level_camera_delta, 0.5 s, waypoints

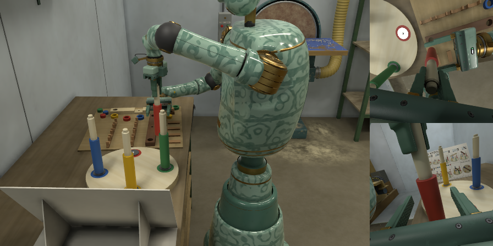R -127 608 1311, 1 1 -100, -100 0 -1, 76. L -125 513 1308, 0 100 -1, 48 1 88, 23. Base. Camera 769, -1 45 89, 100 2 0

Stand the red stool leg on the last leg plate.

R500499545503500500468 L473503473500434500477 B500500500
